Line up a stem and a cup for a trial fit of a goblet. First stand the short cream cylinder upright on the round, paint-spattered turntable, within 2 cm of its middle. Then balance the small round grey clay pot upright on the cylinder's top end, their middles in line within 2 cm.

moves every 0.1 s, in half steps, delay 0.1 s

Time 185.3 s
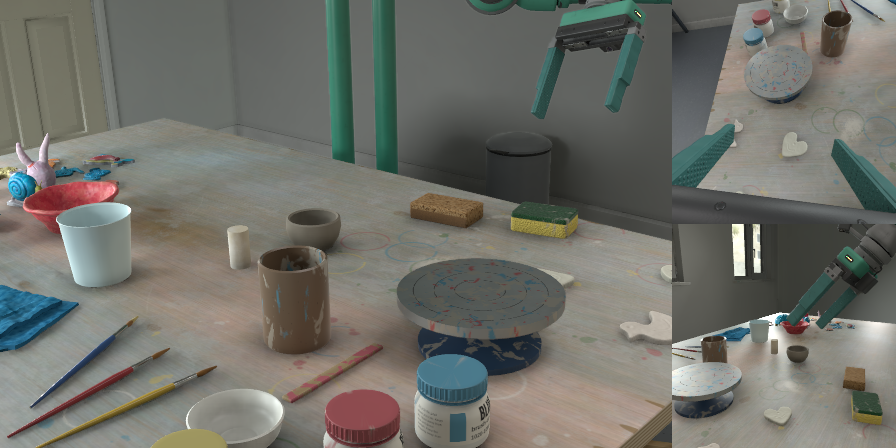C520 R587578579463576447440523576128e683543681

hold
R494500501
R482500502
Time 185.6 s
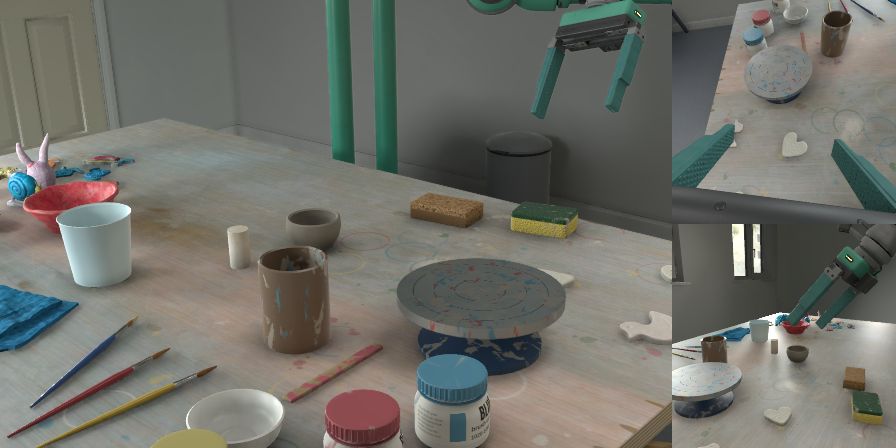C520 R587578579463576447440523576128e683543681

R465502505502500498500
R451506506504498498500
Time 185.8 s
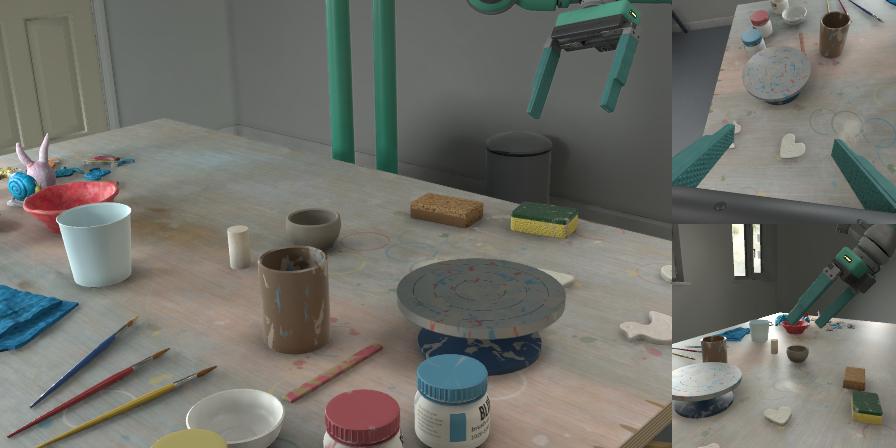C520 R585578580463576448440523576128e683542680

R433508508506498499500
R421510513508498499500
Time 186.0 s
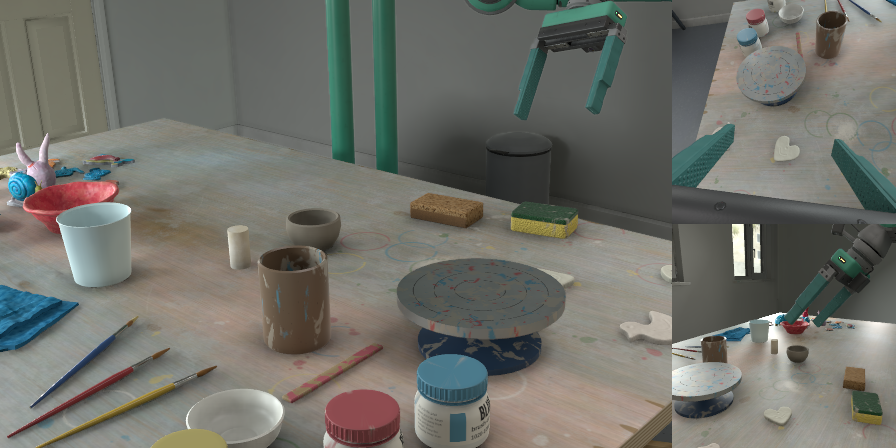C520 R579578580464578449439522576128e682541676

R406512516508498499500
R398514518508498499500
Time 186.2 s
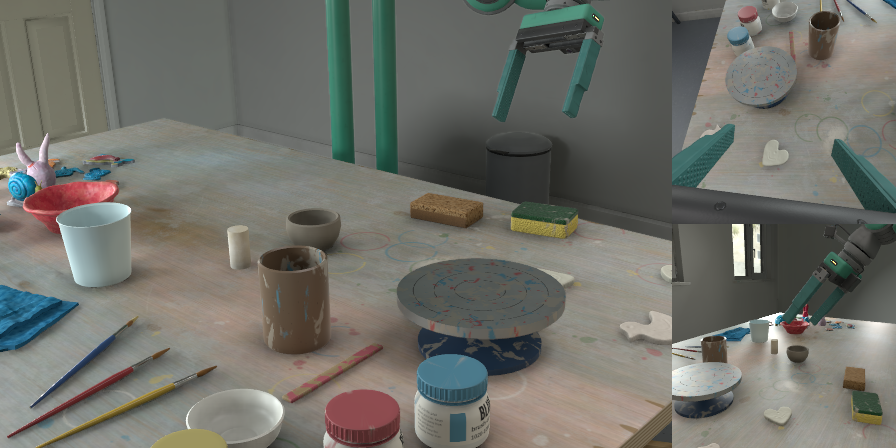C520 R570580582465580451439520577128e678538668

R394518517508498499500
R394520517508498499500
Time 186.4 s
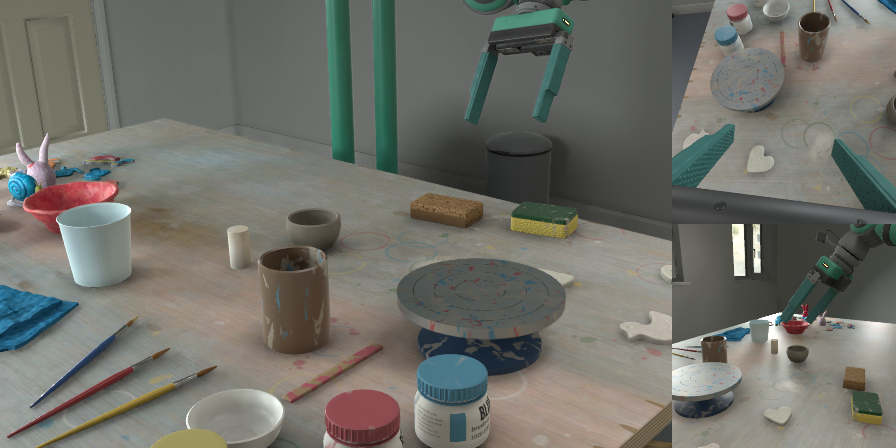C520 R559581584465581453438518577128e673536658

R394522519508498499500
R392522519508498499500
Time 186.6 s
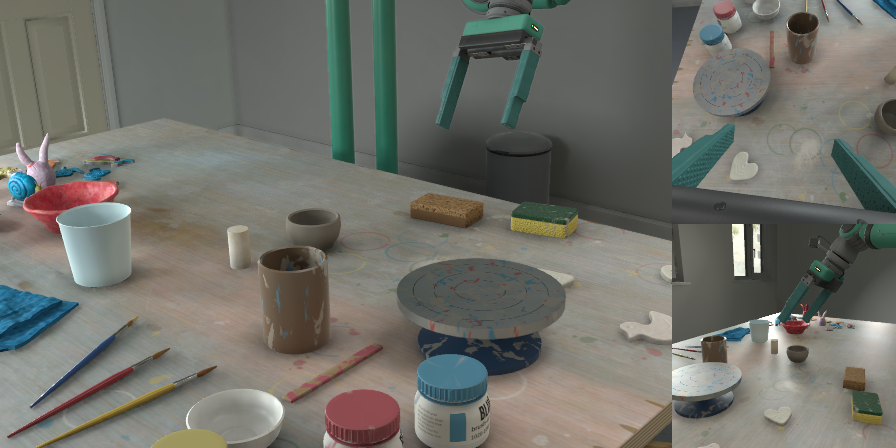C520 R547584586466583455438516577128e666534648

R394524517508498499500
R396526517510498499500
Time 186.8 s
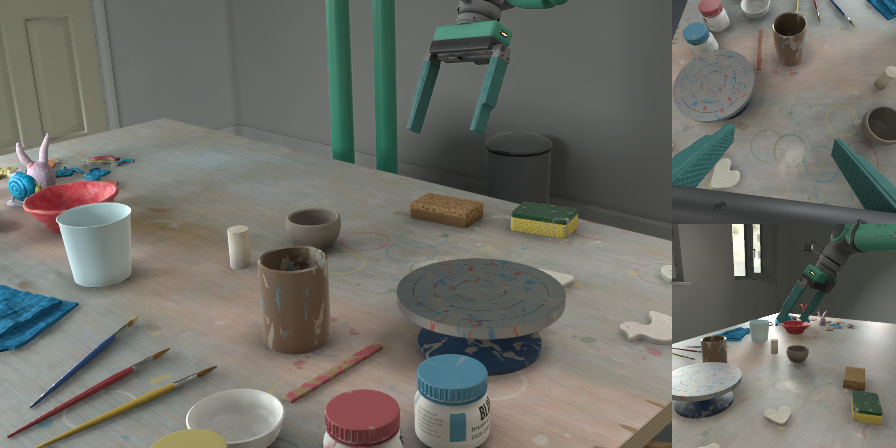C520 R536586588467584457437514576128e657533637

R396526517508498499500
R396528519508498499500
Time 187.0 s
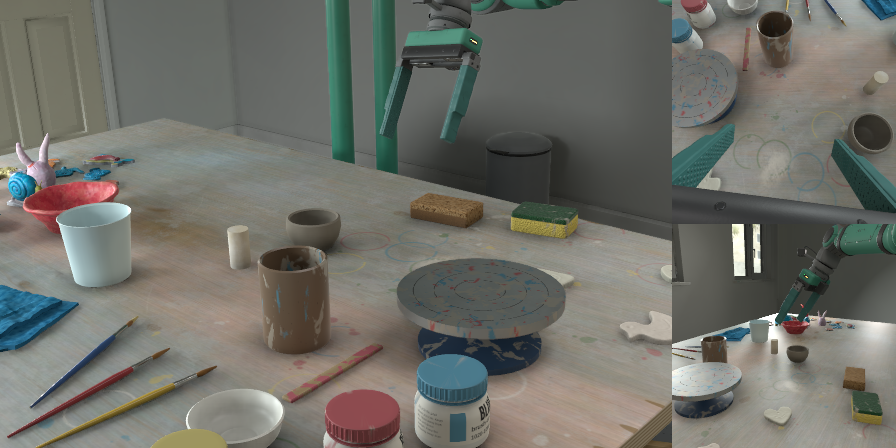C520 R525589590468586460436512576128e647533628

R396530519508498499500
R396532517508498499500
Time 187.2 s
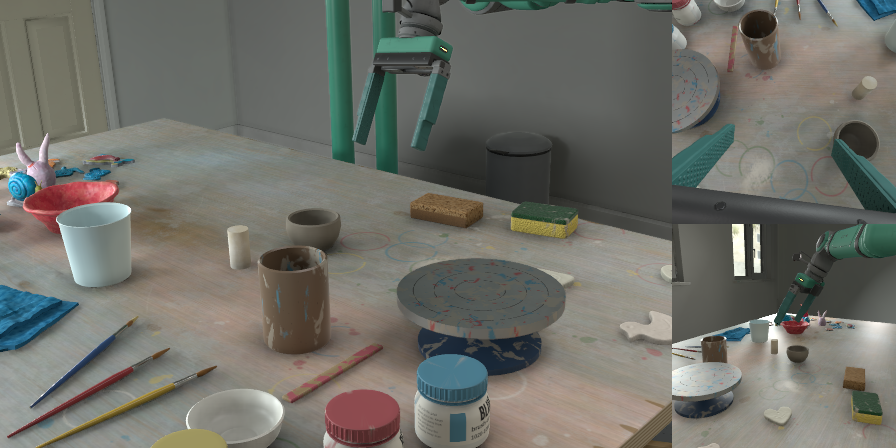C520 R514592592469587462436510576128e635533620

R396532517508498499500
R398534518508498499500
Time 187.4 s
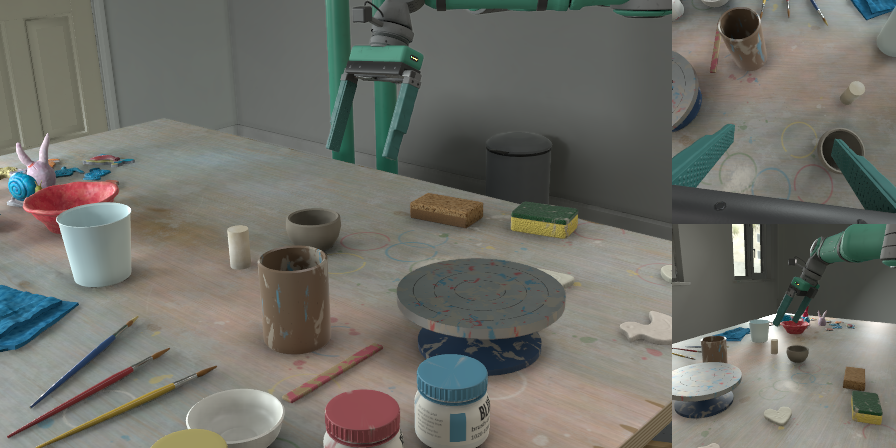C520 R503596594470589465435508576128e623534614

R398536518508498499500
R398540516508496499500
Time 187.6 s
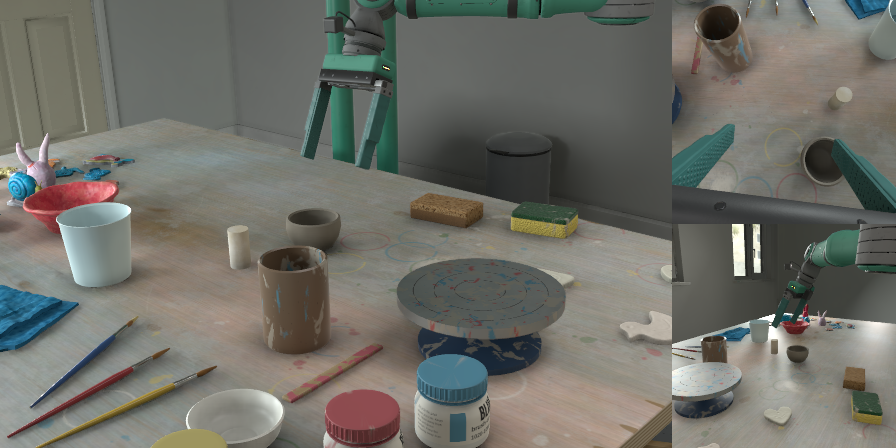C520 R492599595471590468435506575128e611536609

R400542518508496499500
R401546514508498499500
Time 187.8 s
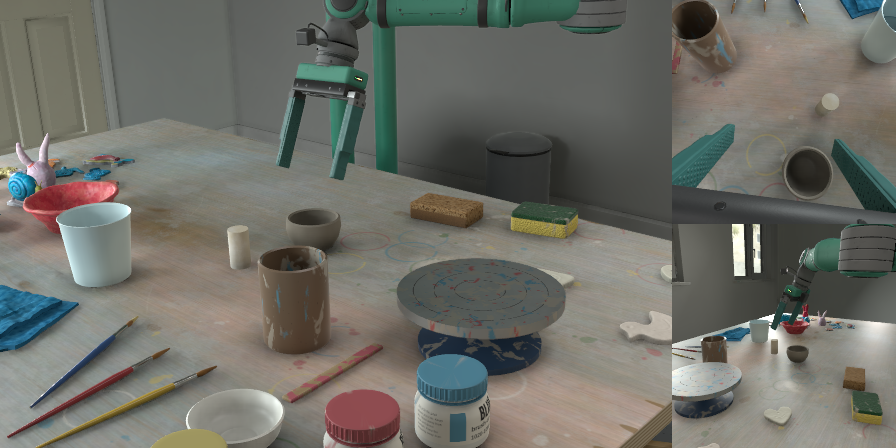C520 R481604597473591470433505574128e600538606

R407548512508500499500
R417550509506500500500
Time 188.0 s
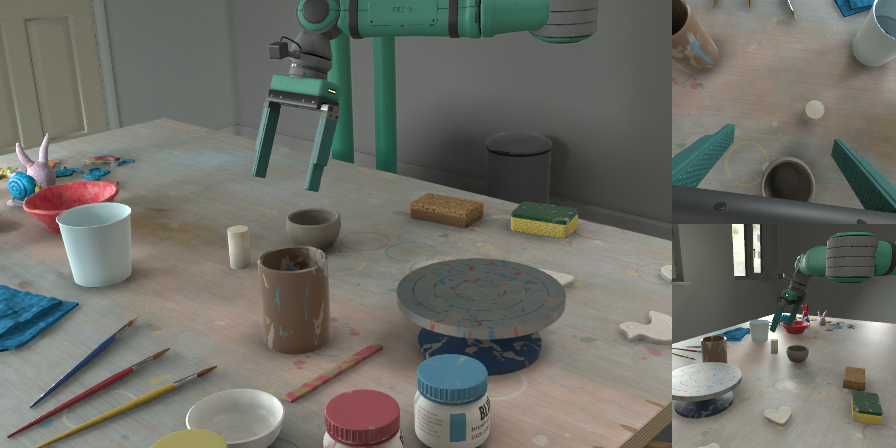C520 R471609598474593473433503574128e588541605

R431548504504498500500
R448544502504498500500
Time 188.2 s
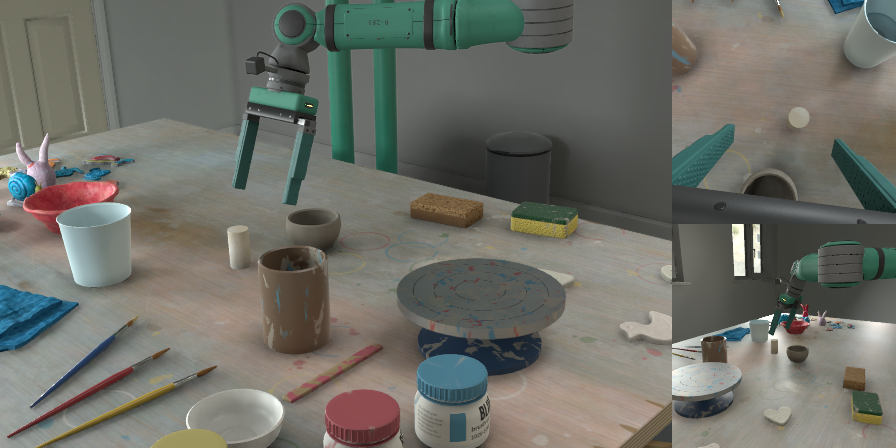C520 R462614600474593475433501574128e578544604

R468536495
R487528493
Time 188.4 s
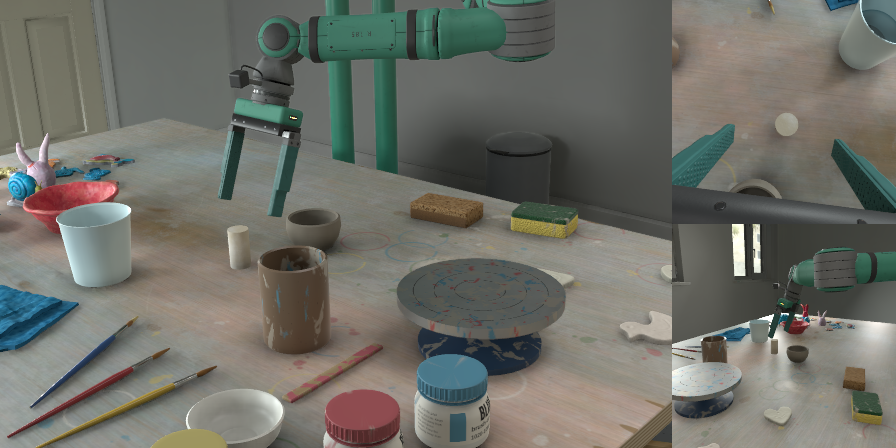C520 R457619600475594476432500574128e572547605

R495518494
hold
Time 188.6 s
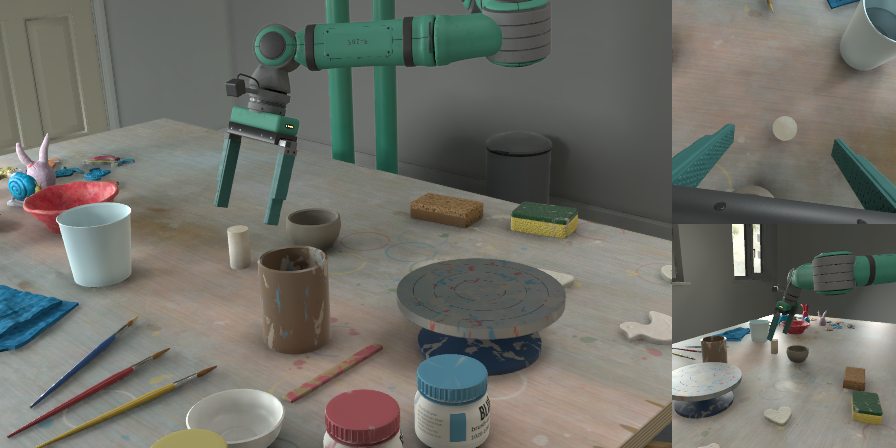C520 R456622599475594476432500573128e570549605

hold
hold
hold
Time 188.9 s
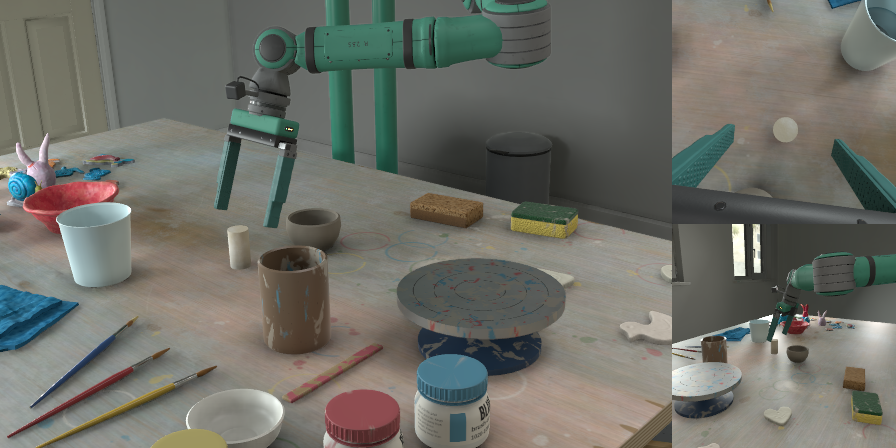C520 R456622599474594476432500573128e570550605

R496508500
R492522497
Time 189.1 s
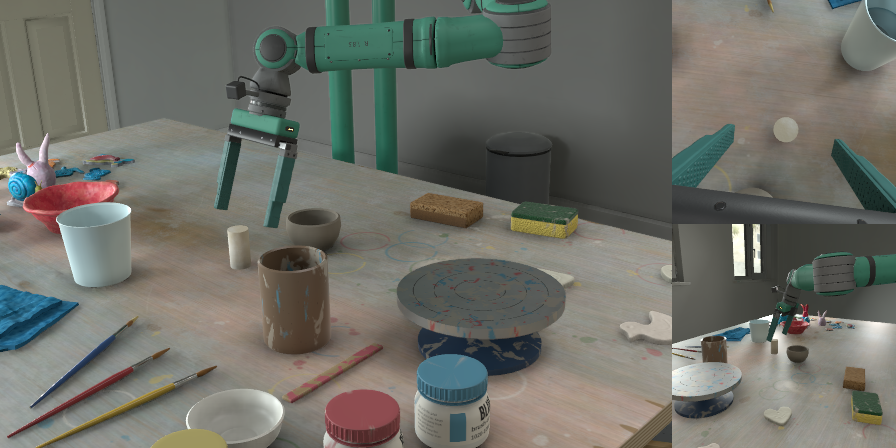C520 R456622599474594476432500573128e570550605

R489538493
R487548489
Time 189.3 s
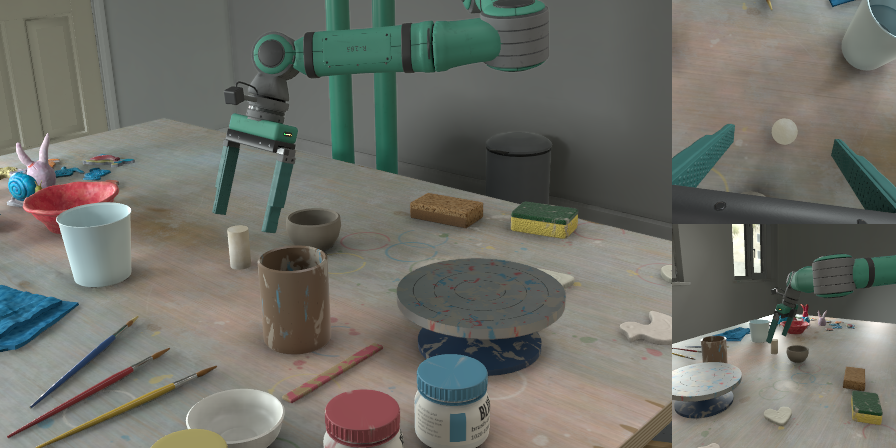C520 R455625599474594476432500574128e569551605

R485550489
R487548489500500500460
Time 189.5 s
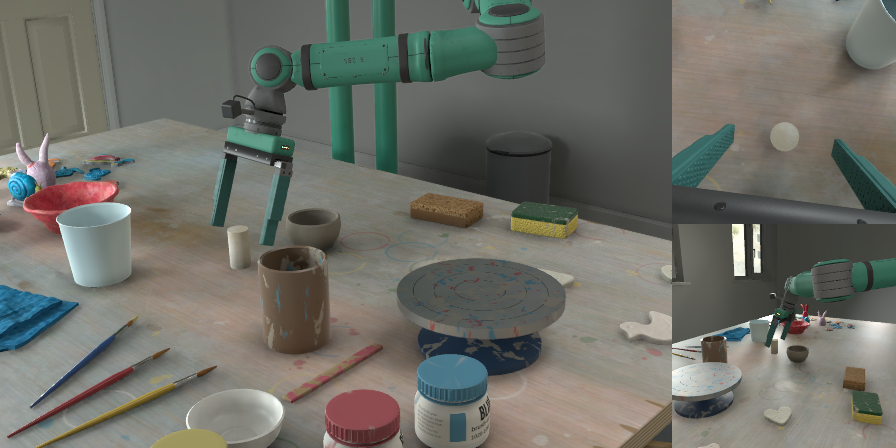C520 R453631597474594476432500574128e568554606

R491538491500500500460
R493524493500500500461
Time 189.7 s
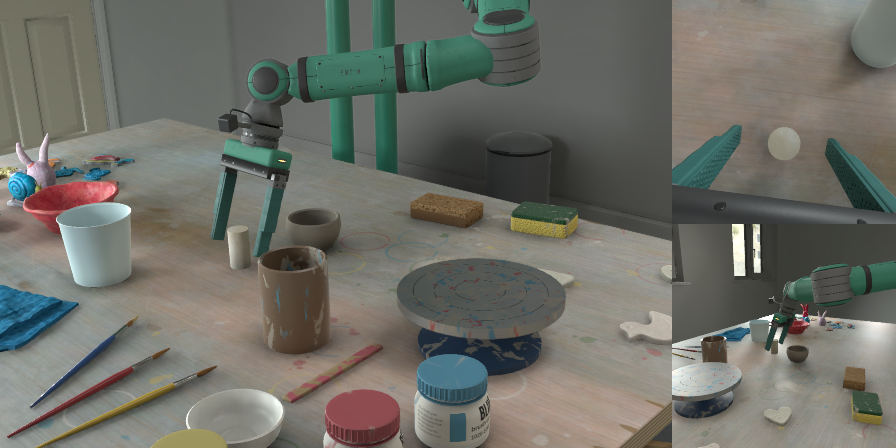C520 R452636596475594477432500574095e566557606

R496510498
hold
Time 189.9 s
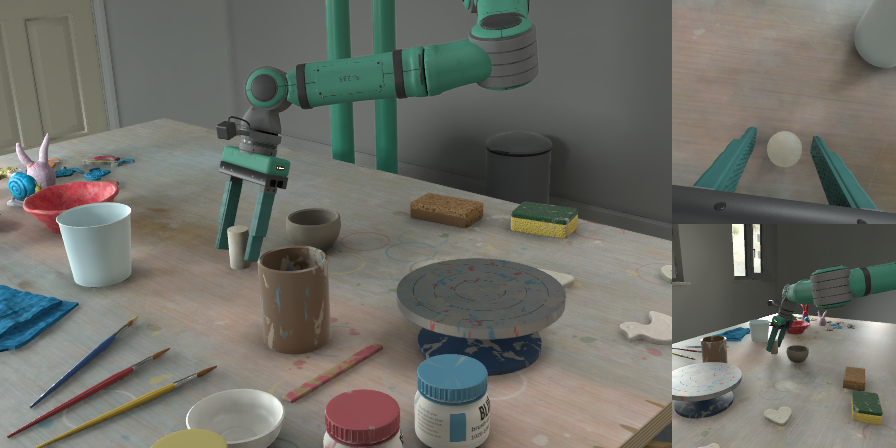C520 R451638595475594477432500574072e565558606

hold
R500500500500500500460
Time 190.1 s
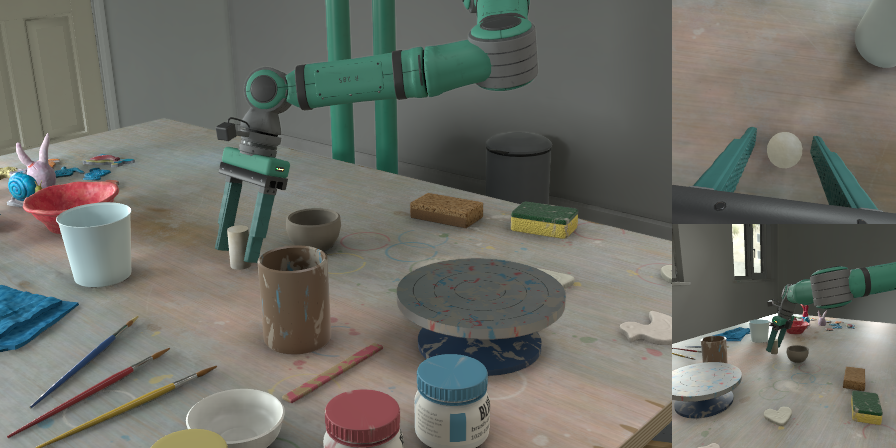C520 R451638595475594476432500574072e565559606

R500500500500500500460
R500500500500500500488
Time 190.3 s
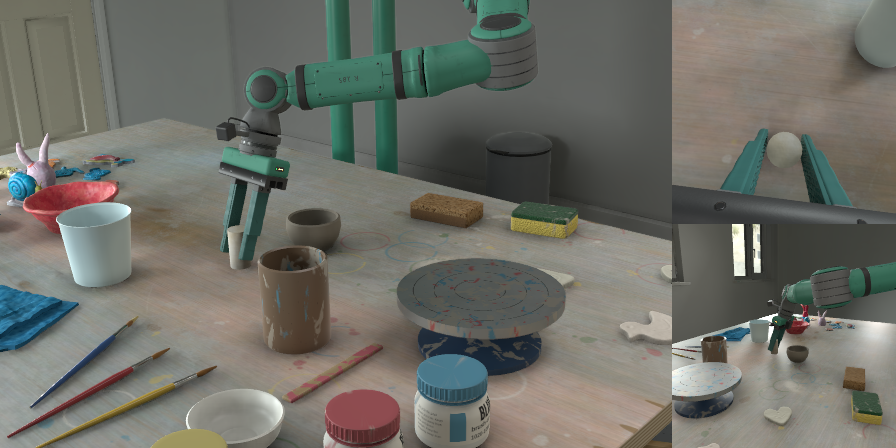C520 R451638595475594476432500574035e565559607

hold
hold
R500500500500500500493
R500500500500500500504
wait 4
R502488500
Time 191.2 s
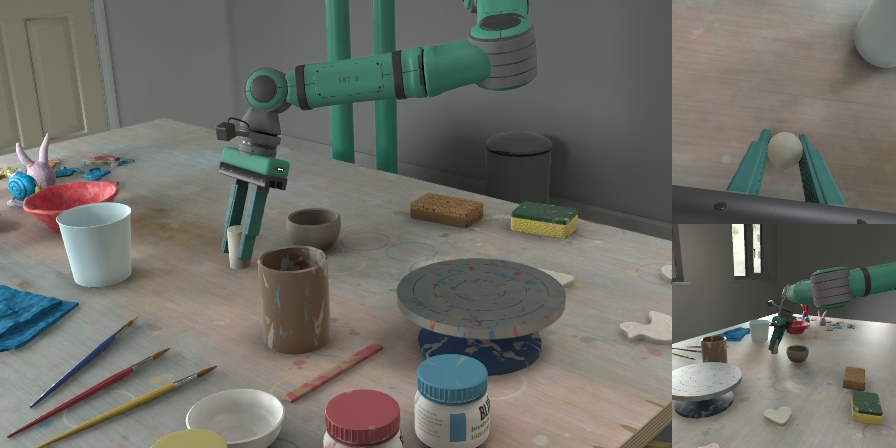C520 R451638596475594476432500574035e565559607

R504474498
R509458491500498500500
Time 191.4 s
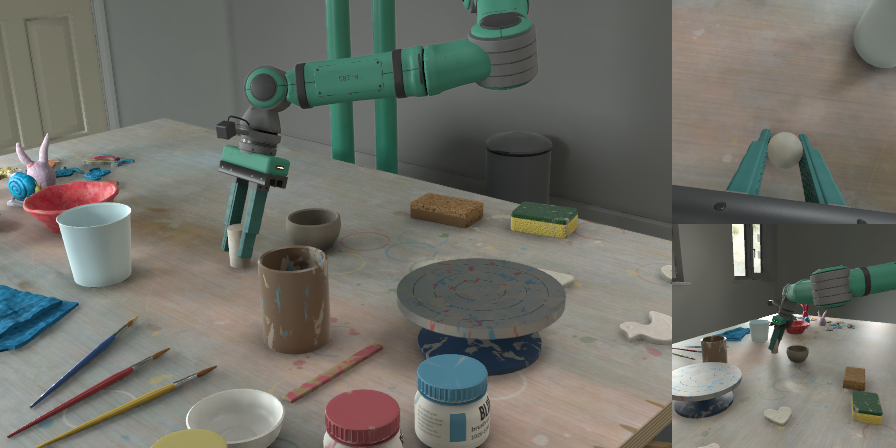C520 R451636596475594476432500574035e565558606

R517448483500494500500
R532438473500492500500
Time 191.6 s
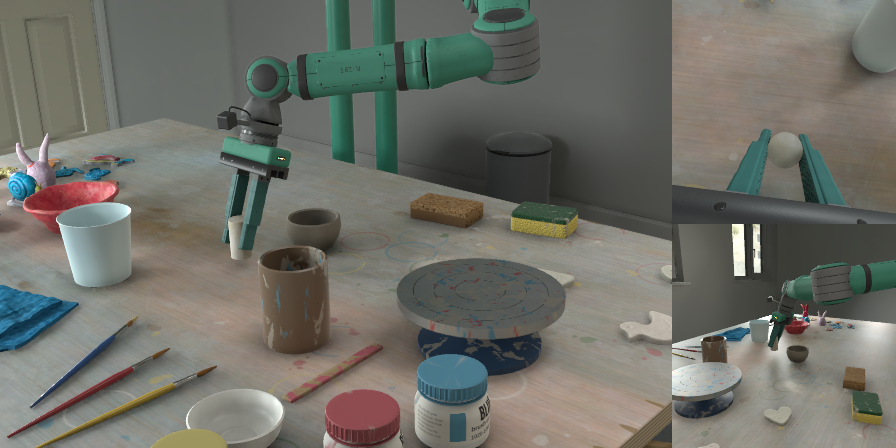C520 R452632594475594476431500573035e566556606

R547434460500488500500
R561436447500486500500
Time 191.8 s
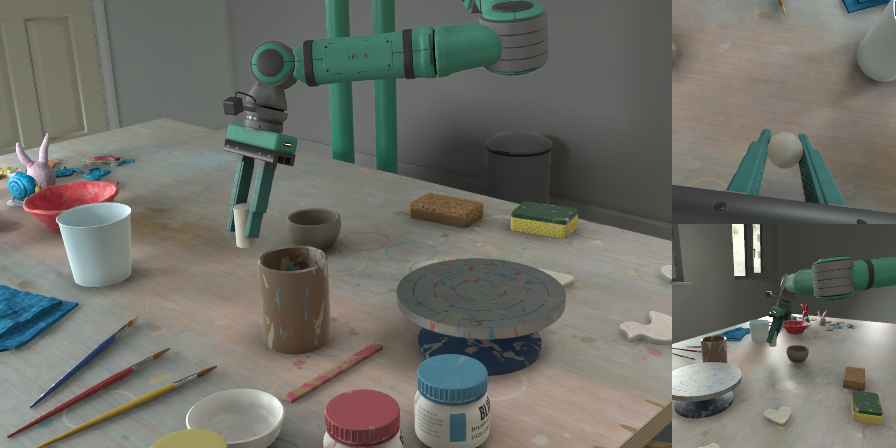C520 R456625591476594475429500570035e569552605

R571446438500484500500
R578452432500484500500
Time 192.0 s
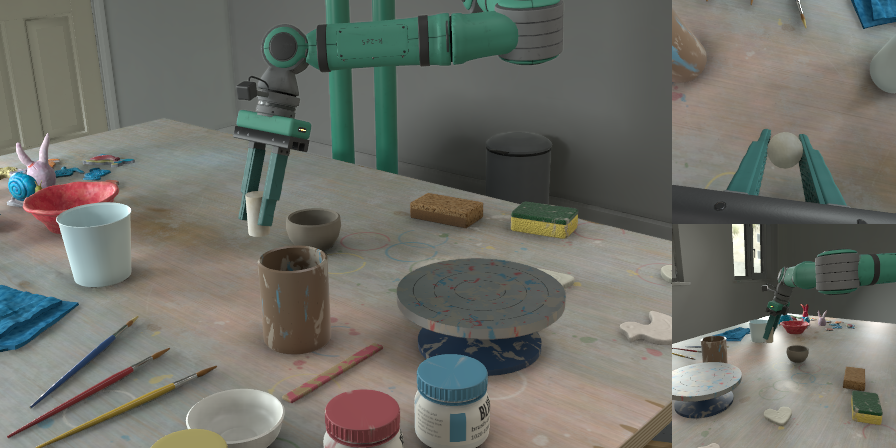C520 R463619585477594474425500566035e575548604

R582460431502482500500
R582466429500482500500
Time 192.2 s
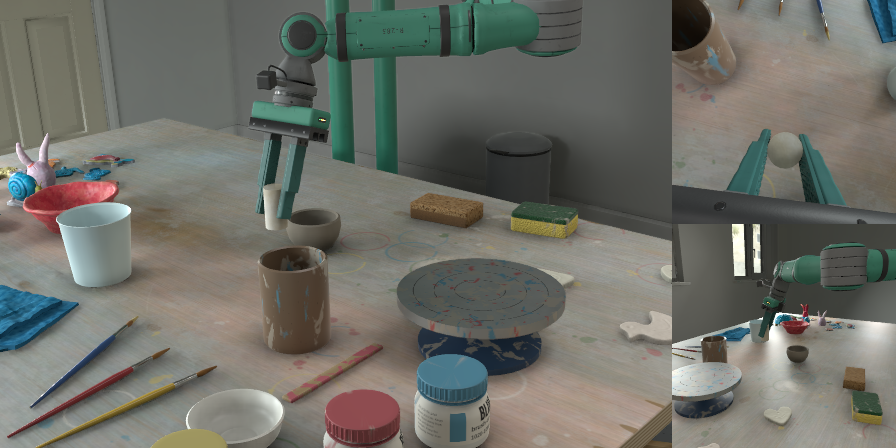C520 R472614578478594473421500562035e582546604

R582472427500482500500
R584476427500484498500
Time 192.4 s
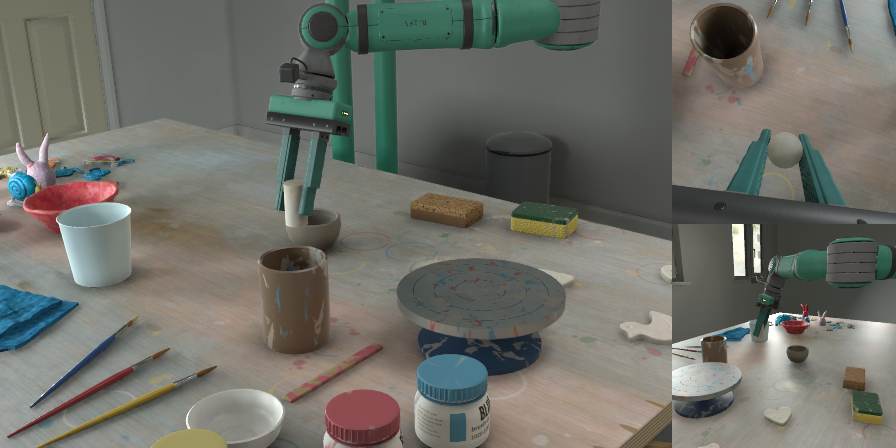C520 R480611570480594471417499556035e589544605

R586480427500482498500
R584482427498482500500
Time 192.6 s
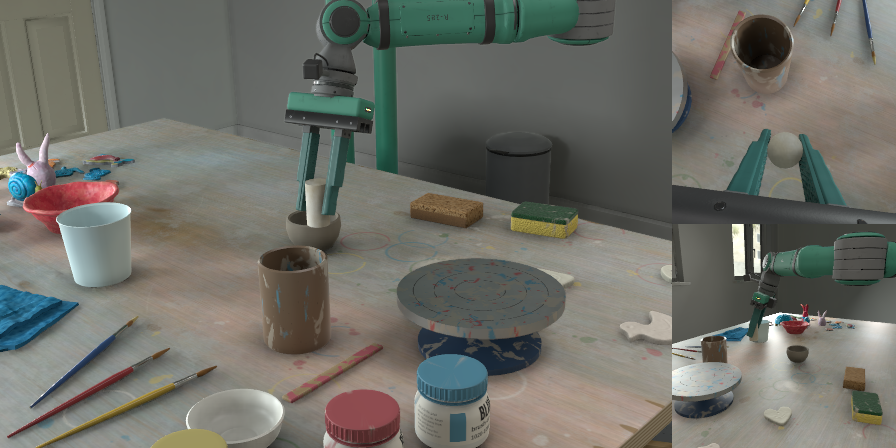C520 R489608562482594471414500551035e595542605

R584486427498482500500
R586488427500484500500
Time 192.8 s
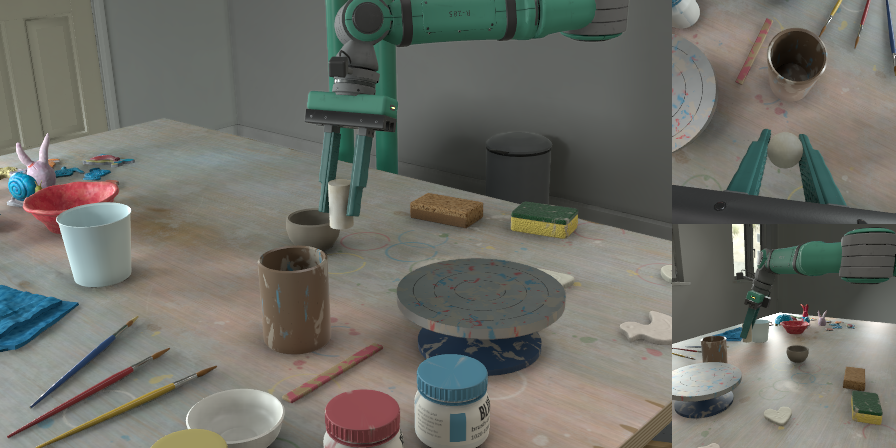C520 R498607554484594469411500545035e600541606

R586492427500484500500
R587496425498482500500
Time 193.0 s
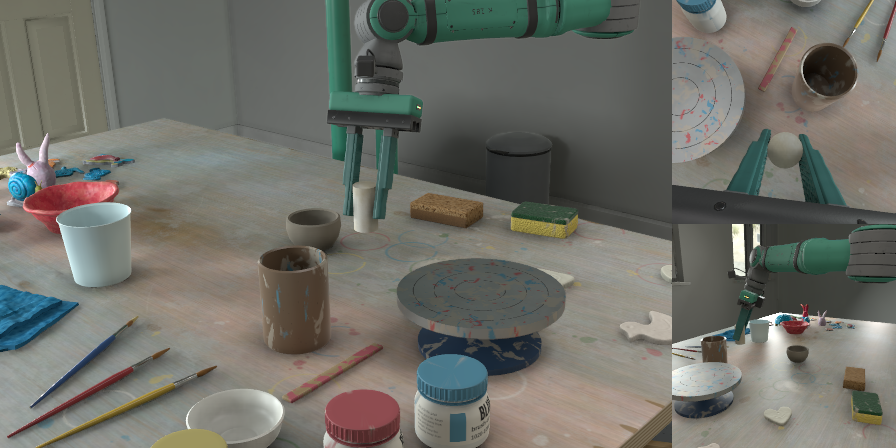C520 R508605546486594469408500540035e605540607

R584500427498482500500
R586504427500482498500
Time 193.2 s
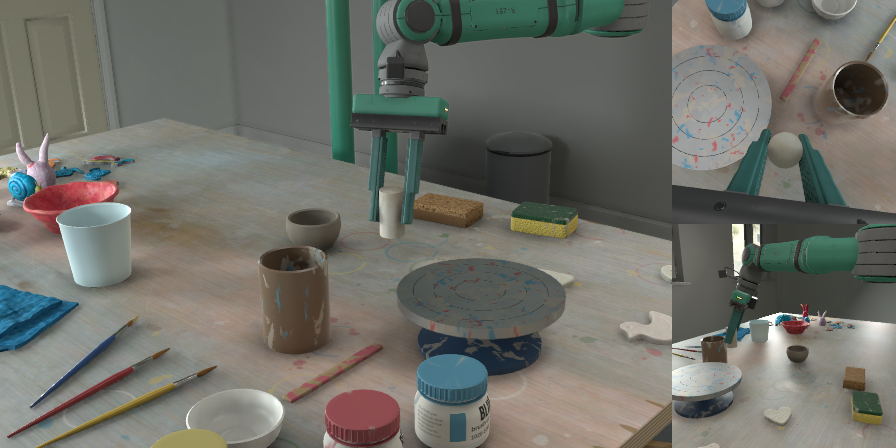C520 R517605538488594467406500534035e609540608

R586508427500484498500
R580512432498486500500
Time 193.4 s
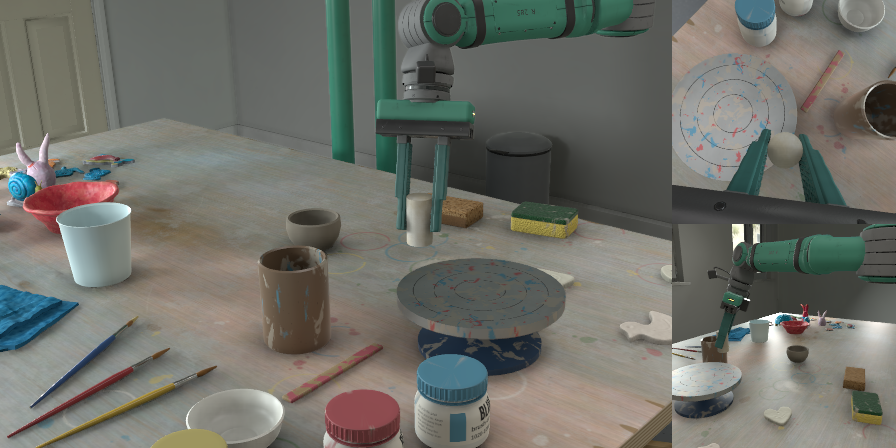C520 R526606530491594467404500527035e612540609

R571516440498486500500
R558520451498490500500
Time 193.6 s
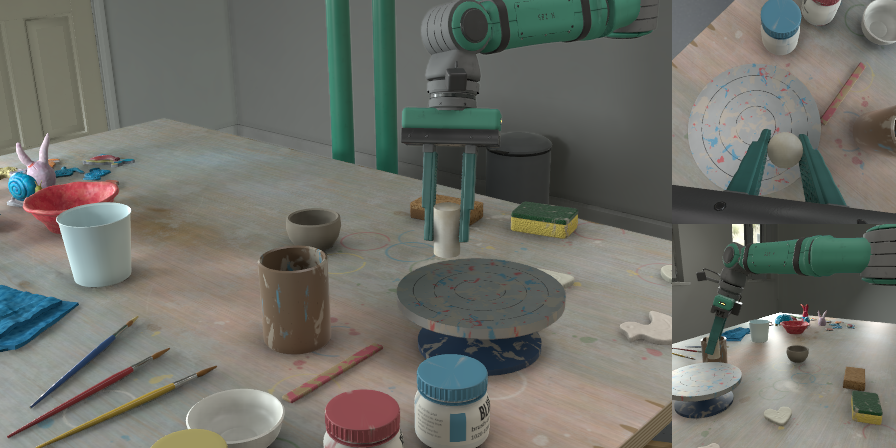C520 R534608524492594466403500523035e614541610

R543524461500494500500
R528524476500496500500
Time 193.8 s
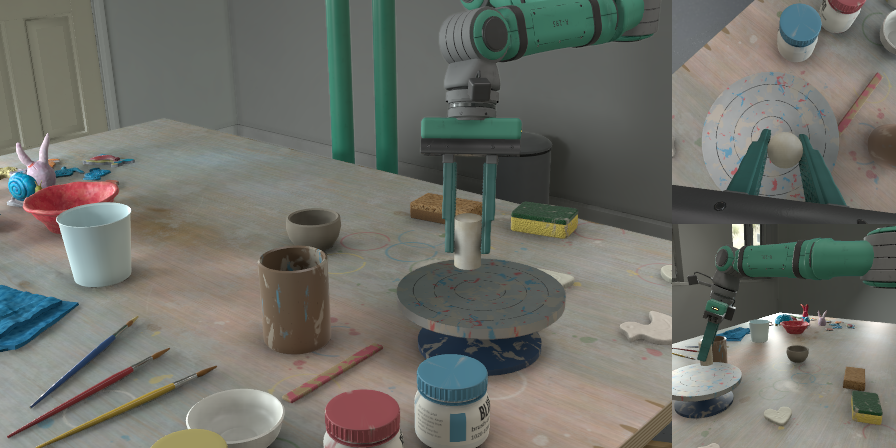C520 R540610519493594466402500520035e614542610

R513522489
R504512496
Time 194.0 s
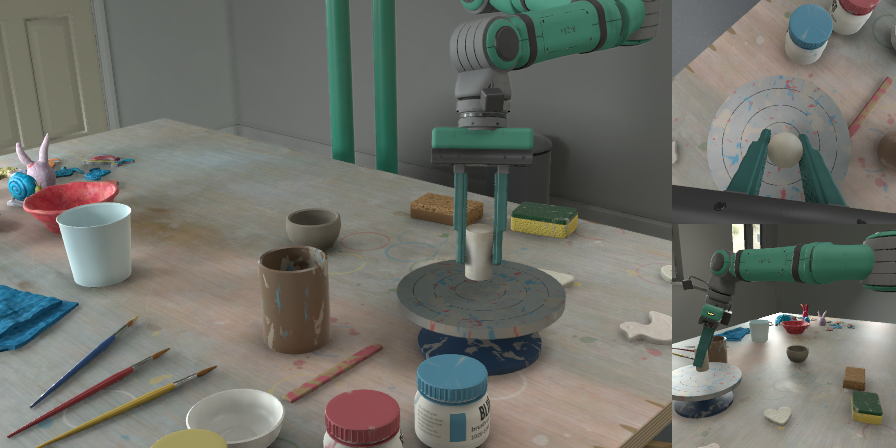C520 R542613516493594466402500518035e614544610

hold
R500500500
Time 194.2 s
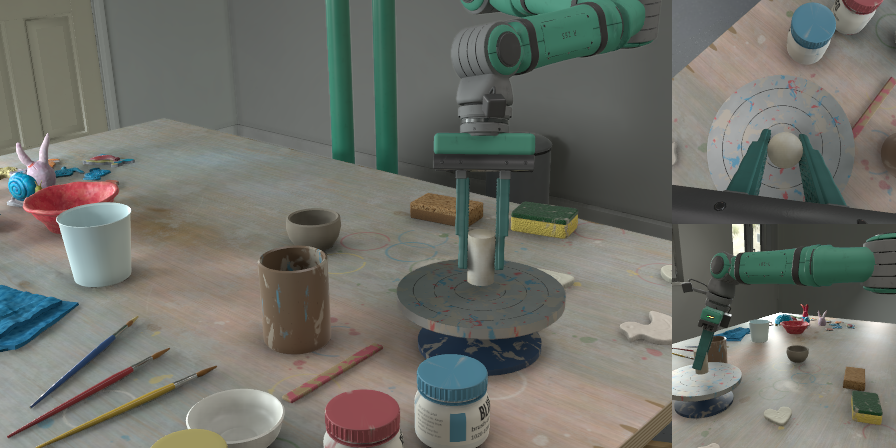C520 R542614516493594466402500518035e614545610

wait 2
R500502500
R500506502
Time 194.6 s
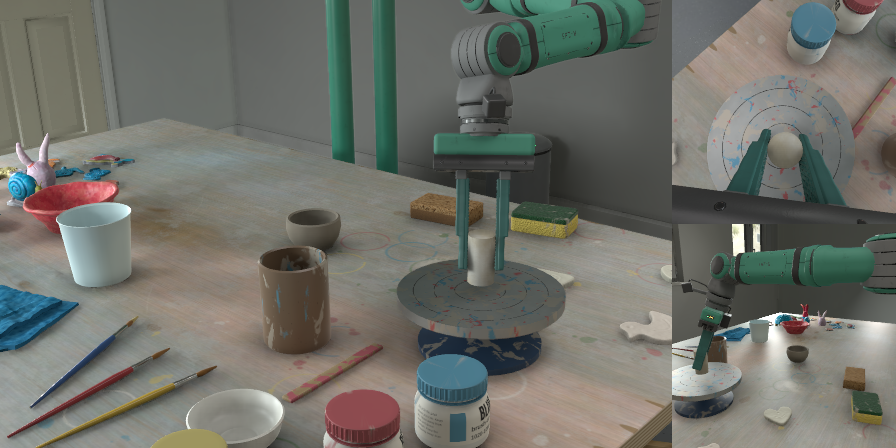C520 R543614516494594466402500518035e614545610

R500510502
R500510500
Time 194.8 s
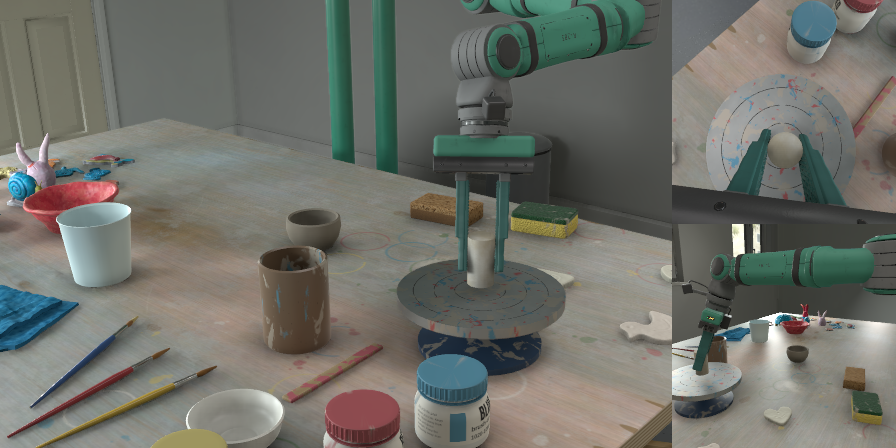C520 R542615516494594466402500518035e614545610

R500510500
R498508500
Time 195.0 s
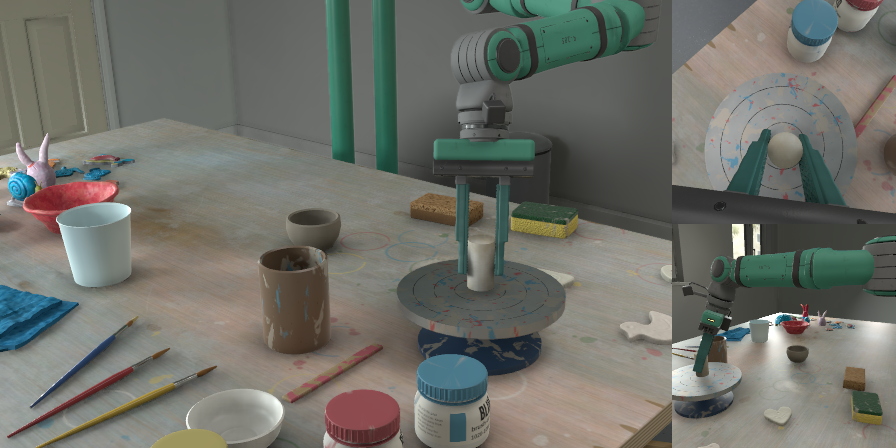C520 R542616516493594466402500518035e614546610

R498508500
R500508500
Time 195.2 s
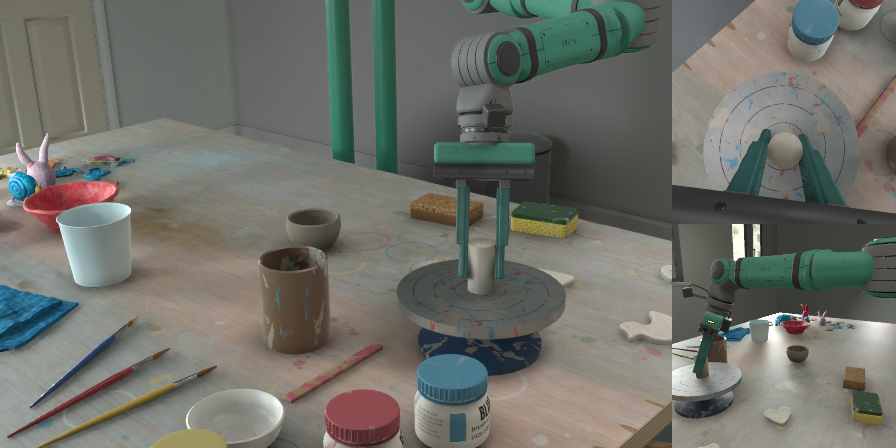C520 R543617516494594466402500518035e614546610

R502510500
R498512502
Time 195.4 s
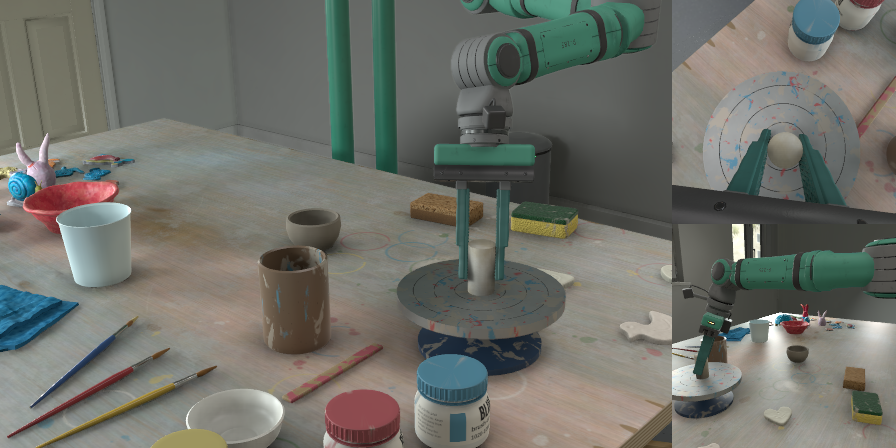C520 R543618516494594466402500518035e614547610

R498500500
hold
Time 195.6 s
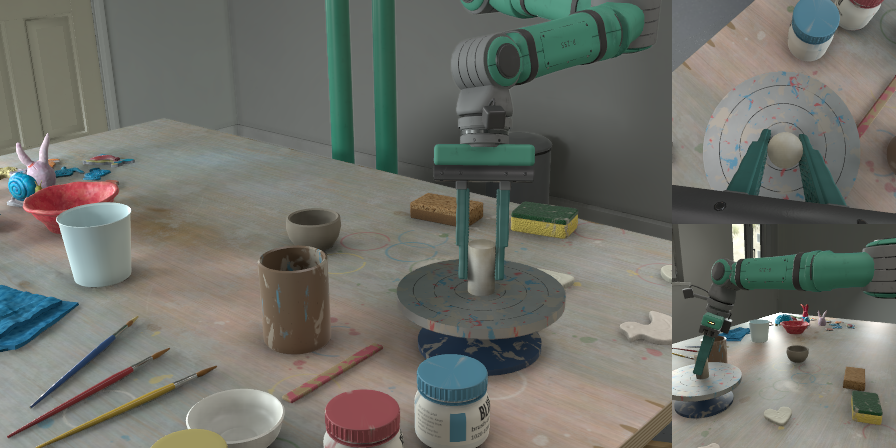C520 R542618516494594466402500518035e614547610

hold
hold
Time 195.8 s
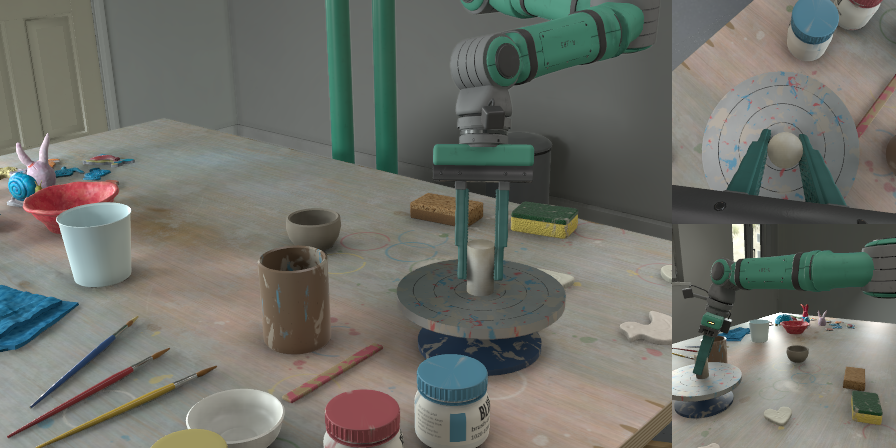C520 R542618516494594466402500518035e614547610

R504500500
hold
R502500500500500500530
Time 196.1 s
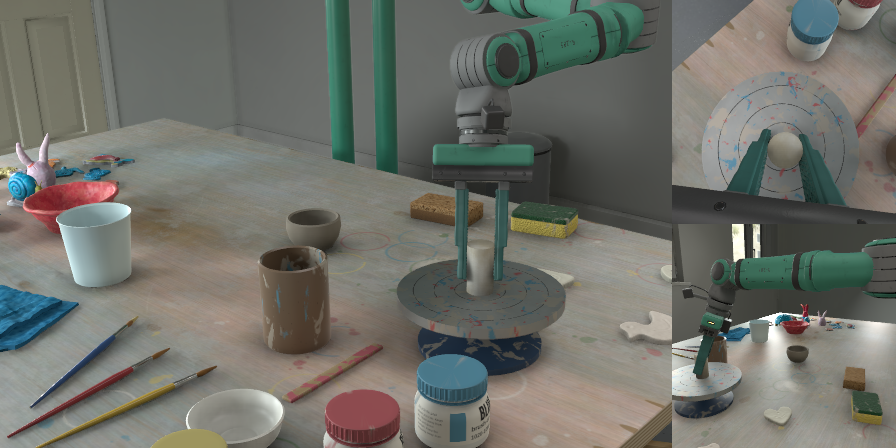C520 R542618516494594466402500518035e614547610

hold
R498500500
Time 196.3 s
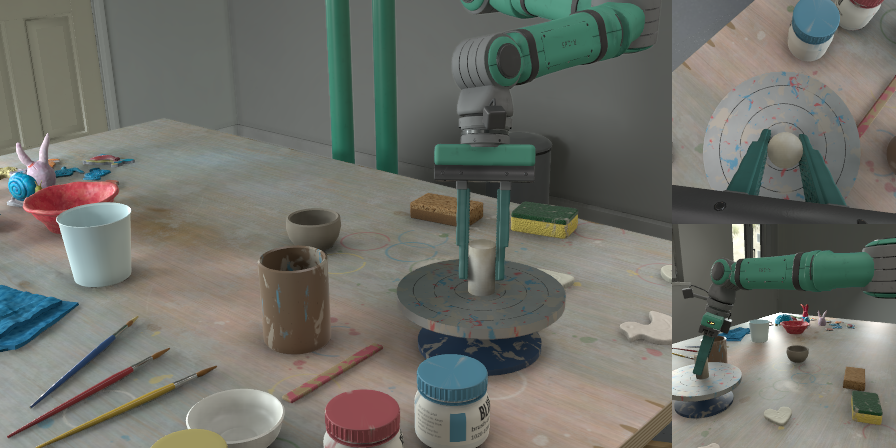C520 R543618516494594466402500518040e614547610

hold
R500494502500500500521
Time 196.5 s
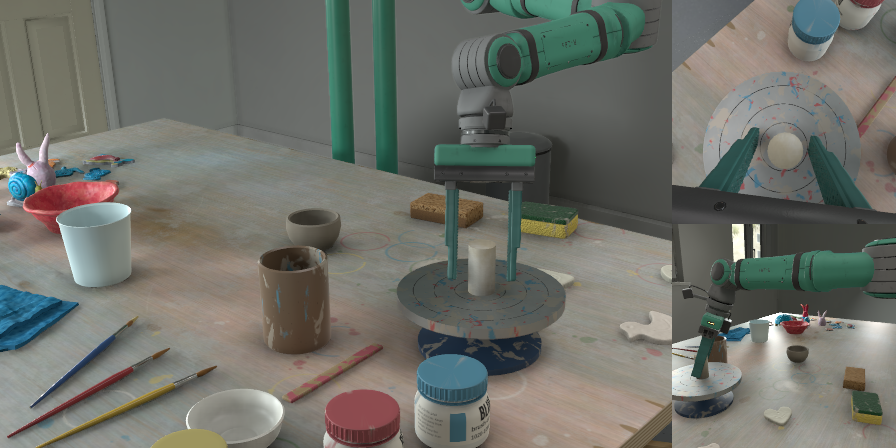C520 R543618516494594466402500518065e614547610

R497484508
R503474510
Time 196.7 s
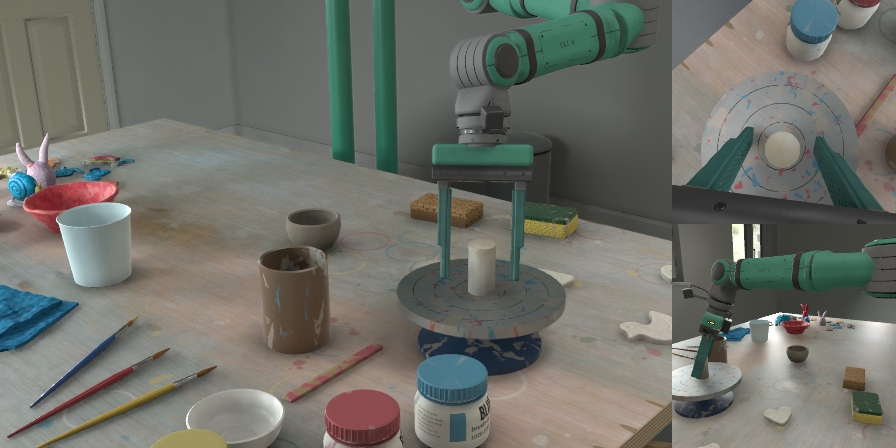C520 R542617516494594466402500519086e614546610

R507460513
R509452515
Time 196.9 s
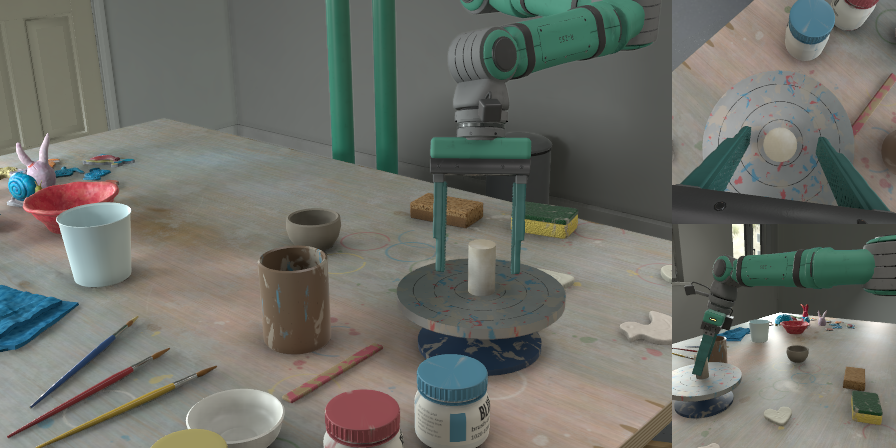C520 R542615518494594466402500518086e615545610

R504448518
R502452518
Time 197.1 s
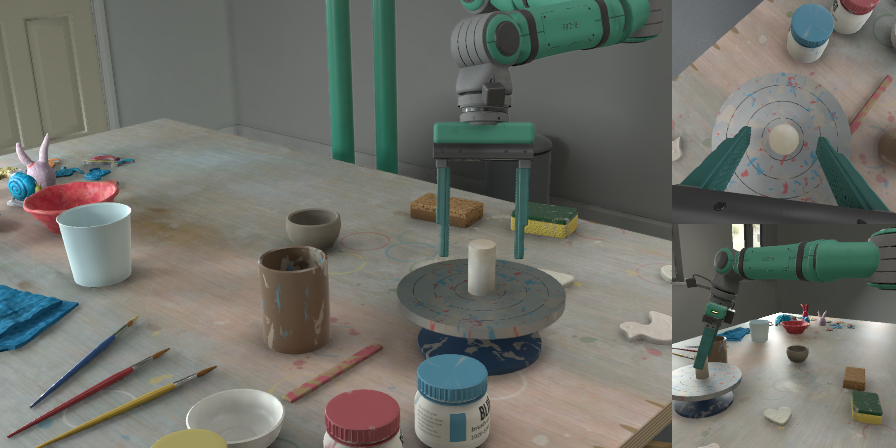C520 R543610519494594466402500518086e617542611

R501462514
R497476510
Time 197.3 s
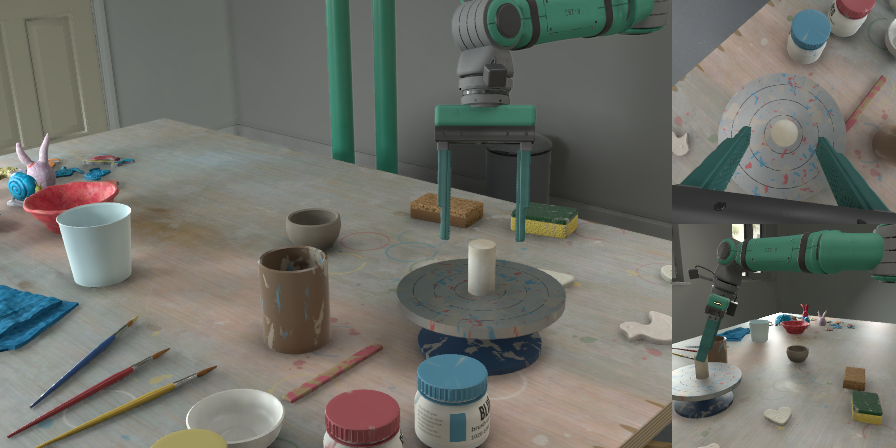C520 R544604521494594466402500518086e619539612

R500488506
hold
